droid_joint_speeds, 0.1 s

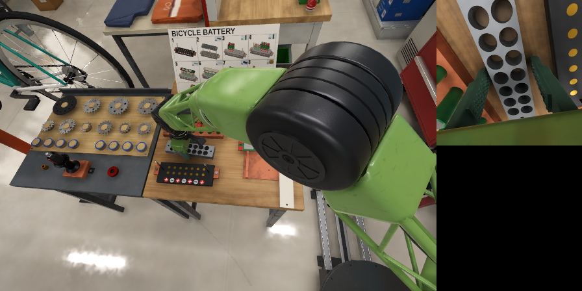R joints -7 52 80 0 48 -28, 1001 111 9, 0 0 -100, -57 83 0, 61. Torso joints 560. Camera 595 225 727, 41 -25 -88, -69 -71 -12

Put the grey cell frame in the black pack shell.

[0.00, -0.01, 0.03, -0.02, -0.06, 0.02, 0.64, -0.001]
